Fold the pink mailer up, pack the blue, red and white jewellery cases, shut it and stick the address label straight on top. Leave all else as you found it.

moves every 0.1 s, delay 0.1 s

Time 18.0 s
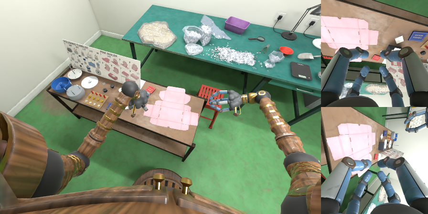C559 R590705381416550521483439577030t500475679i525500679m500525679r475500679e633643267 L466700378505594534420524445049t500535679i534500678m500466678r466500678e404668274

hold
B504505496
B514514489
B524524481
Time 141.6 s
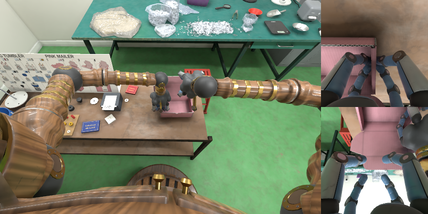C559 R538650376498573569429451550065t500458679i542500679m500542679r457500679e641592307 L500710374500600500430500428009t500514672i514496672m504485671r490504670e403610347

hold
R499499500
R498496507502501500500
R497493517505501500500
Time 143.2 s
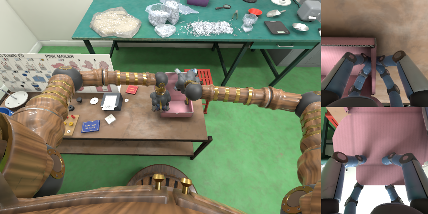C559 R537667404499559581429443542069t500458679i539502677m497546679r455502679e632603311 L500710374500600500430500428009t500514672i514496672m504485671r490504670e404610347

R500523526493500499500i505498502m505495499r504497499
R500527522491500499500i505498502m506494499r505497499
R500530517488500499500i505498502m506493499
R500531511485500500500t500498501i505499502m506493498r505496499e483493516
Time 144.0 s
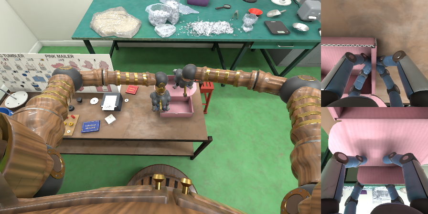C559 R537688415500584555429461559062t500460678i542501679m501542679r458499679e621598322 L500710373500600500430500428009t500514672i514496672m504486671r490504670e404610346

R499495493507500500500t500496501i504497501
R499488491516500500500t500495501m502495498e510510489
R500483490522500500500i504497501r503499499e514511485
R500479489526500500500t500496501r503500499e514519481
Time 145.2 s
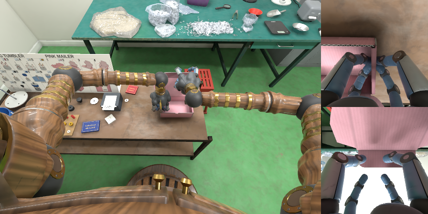C559 R537656397499541591429436528064t500457679i543500679m500541678r458500679e635605307 L500710374500600500430500428009t500514672i514496672m504486671r490504670e403610347

R500491483
hold
hold
hold
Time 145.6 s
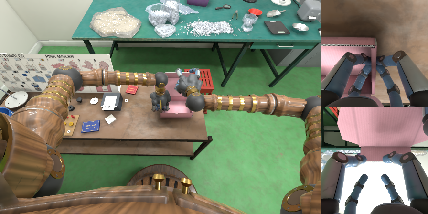C559 R537655394500541591429436529064t500458679i543500679m500541678r458500679e636605306 L500710374500600500430500428009t500514672i514496672m504486671r490504670e403610346

hold
hold
R499499499
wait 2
R504504494494498503500t500502500i498500500r502500500
R510510489486496506500t500505500i494500500m500496501r506500500
R516516484479494509500t500505500e530474480
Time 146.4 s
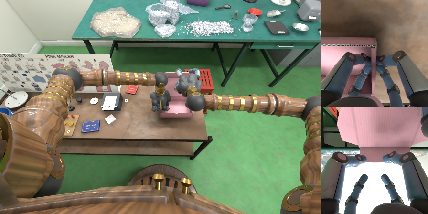C559 R539657391495549587431436533062t500460679i541500679m500541679r460500679e640603303 L500710373500600500430500428009t500514672i514496672m504486671r490504670e404610346

R519521479474492512500t500505500i494500500m500495500r506500500e534462477 Lt500487491i477503484m496522485r519497486
R520522480473492513500t500501499i498500499m500498499r502500499e530456480 Lt500495497i491501495m498509495r508499495
R518521483474492512500t500508497i488500496m500488496r512500496e522452488 Lt500501500i501500500m500499500r499500500
R515520486477492511500t500501500i498500500m500499500r502500500e513450497 Lt500501500
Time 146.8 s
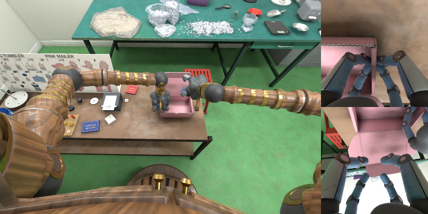C559 R545666384478573565437439547053t500464678i536500679m500537679r465500679e652586295 L500710374500600500430500428010t500515672i515496672m504485671r489504670e403610347

R513517491482494509500t500509497i487500495m500487495r513500495 L499504499t500502500i501500500m500498500r498500500
R511514494485495507500t500498502i503500502m500503502r496500502 Lt500502500i501500500m500499500r498500500
R510514494486496506500m500503502 Lt500506501i505501501m499494501r493500502
R509514495486496506500t500496502 L499499499t500512504i512503504m497488504r486498505
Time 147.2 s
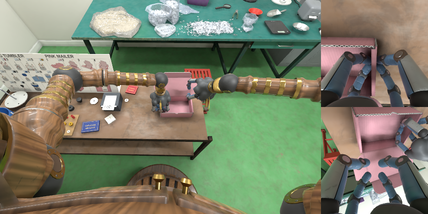C559 R550675378463584541441445559045t500467679i531500678m500532678r469500678e653571296 L499711373500600500431500428018t500519673i518496673m505481672r485504671e403610346

R509514496487496506500e487471518 L499498499t500513505i514504505m496485506r485497506e502501500
R509513499488496505500e492491512 Lt500509504m497490505r487497505
R508513499489496505500e498512503 Lt500505503i506501503m498495503r492498504
R508514497489497505500e502531496 L500499499i503501502
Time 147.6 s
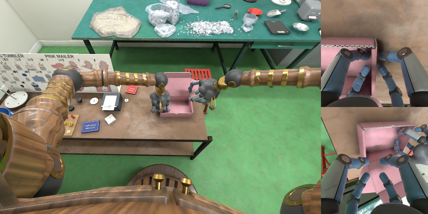C559 R554681377455586525441451564048t500466679i533500679m500534679r467500679e651566300 L499711373500600500431500428043t500531677i531499677m501468678r470501677e403611346

R508514496489497505500e503542492 L500498499t500502501m499499501r497499501
R507516496489496505500e499542495
R505526497488496505500e493549498 L499499499
R504531497490497505500 Lr499500501
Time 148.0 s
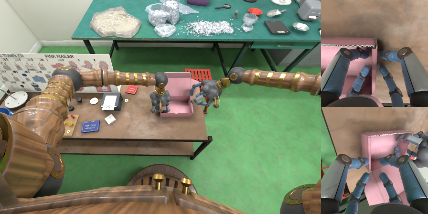C559 R557688375447585508441457569048t500466679i533500679m500534679r467500679e651584297 L499710373500600500431500428047t500533679i533500679m500467679r467500678e403610346

R501530497494498503500
R499523499
R498514499
R499507499 L499494499t500504500i504500500m500496500r497500500
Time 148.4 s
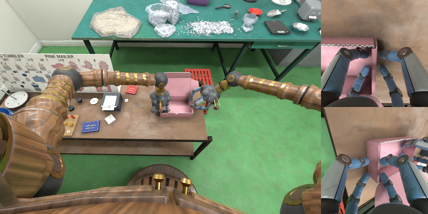C559 R557700374443582500442460571048t500466679i534500679m501534679r467500679e648595296 L499710373500600500431500428047t500534679i533500679m500467679r466500679e403610346

L500480499t500509500i510500500m500490500r491500500
Rm498499500 L499468500t500510500i511500500m500489500r490500500
L496463498t500507500e492481505
R499504499i499498500m498498500 L488464495t500501500i502500500m500498500r498500500e486479503
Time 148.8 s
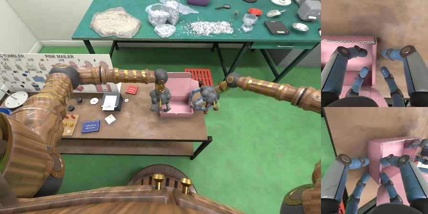C559 R557700375443582500442460571049t500466679i535501679m501535679r467500679e648596296 L499698373500600500431500428068t500544679i544500679m500457679r457500679e400605347

L476470490t500505500i505500500m500495500r495500500
Ri498497500m497498500 L463478485499499500500t500510500i510500500m500490500r490500500
Rm496497499 L452486480499498500500t500515500i515500500m500485500r485500500
L445491477t500517500i517500500m500483500r482500500e451490472
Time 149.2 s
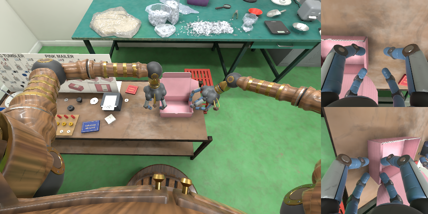C559 R557700375443582500442460571049t500466679i535501679m502535679r467500679e648596296 L484688367500600500432500427087t500554679i553500679m500447679r448500679e384599341

Ri498497500 L442493476499498501500t500517500i518500500m500482500r482500500e450488468
Ri498497500 L442493476499498501500t500515500i516500500m500484500r484500500e451487464
Rm496498500 L442493476499498500500t500509500e452486459
L442494477499498500500e455485456
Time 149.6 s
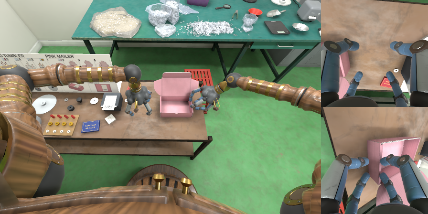C559 R557700375443582500442460571048t500466679i534501679m501534679r467500679e648596296 L459685357500600501434501425125t500573679i572500679m500428679r428500679e362593325

Ri498497500 L441495479499498501500e457484453
Rm496497500 L441497481499498501500e462483452
L440499484e466482450
L439501486499498501500e470483449
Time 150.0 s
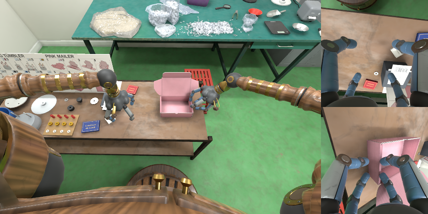C559 R558700375443582500442460571048t500466679i534500678m500534679r467500679e649596297 L436683350500600500435500424127t500573679i574500679m500427679r427500679e344585302

R500504499i498497501 L439502487e474482449
L440502488500498500500e479481450
L439502488500498500500e483481451
L440503488500498501500e486483453
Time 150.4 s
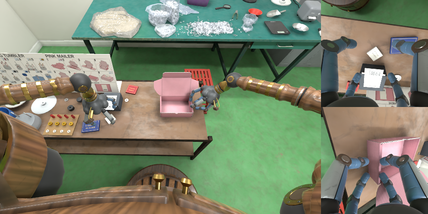C559 R558700375443582500442460571048t500466679i533500679m500533679r467500679e649596297 L409684345500600500438500422128t500573679i574500679m500426679r427500679e334577278

Ri499497500m496498499 L444506489500498501500e490488458
L454512490e495495470
L473523494500499501500e499508487
Rm496499500 L491527498500499501500
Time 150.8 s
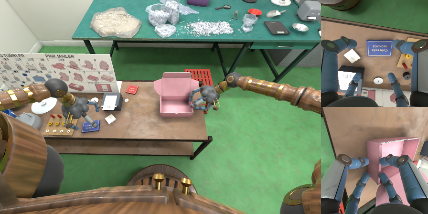C559 R558700376443582500442460571048t500466679i533500679m500533679r467500679e649596297 L386691341500600500439500421128t500573679i574500679m500426679r426500679e331575265

L500517499
hold
Ri500497501 L501499499
Rm497499500
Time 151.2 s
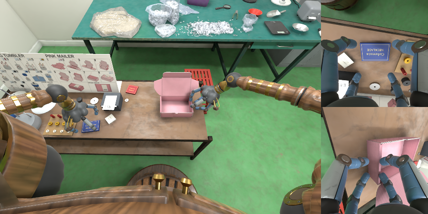C559 R558700375443582500442460571048t500466679i533500679m500533679r467500679e649596297 L386695340500600500440500420128t500573679i574500679m500426679r426500679e331578265

L501501500
L500507500
L499514500
L498522501
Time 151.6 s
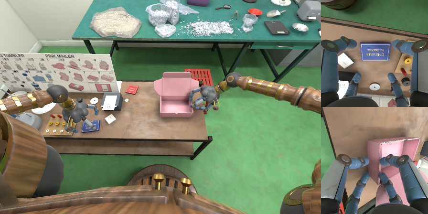C559 R558700375443582500442460571048t500466679i533500679m500534679r467500679e649596297 L386699340500600500440499420128t500573679i574500679m500426679r426500679e332581265

L498526501
Ri500497500 L500525500
L501521500
L501515499
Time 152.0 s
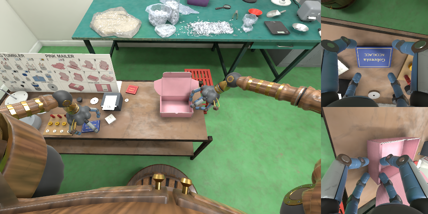C559 R558700375443582500442460571048t500466679i534500679m500534679r467500679e649596297 L385709341500600500440500420128t500573679i574500679m500426679r426500679e333588267

Ri500497501 L500509499
L500503500
L500502499t500496500i496500500m500504500r503500500
Rm497499500 Lt500490500i491500500m500510500r509500500
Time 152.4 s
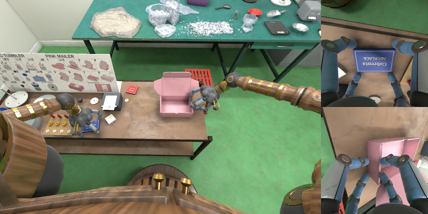C559 R558700376443582500442460571048t500466679i534500679m500534679r467500679e648596297 L385712341500600500440500420127t500573679i574500679m500427679r427500679e333590267

Lt500488500i488500500m500512500r512500500
Lt500488500i488500500m500512500
Lt500489500i488500500m500512500r512500500
Ri500497500 Lt500499500i499500500m500501500r501500500
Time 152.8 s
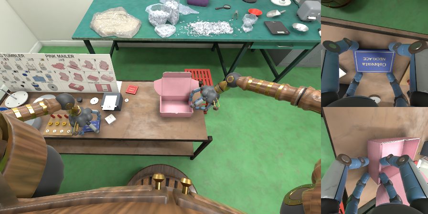C559 R558700376443582500442460571048t500466679i534500679m500534679r467500679e648596297 L385712341500600500440500420106t500562679i566500679m500436679r433500679e333590266

Lt500496499i494500499m500507499r507501499
Lt500492497i489499498m500513497r513501497
Rm496499500 Lt500489497i485499498m500516497r517501497
hold
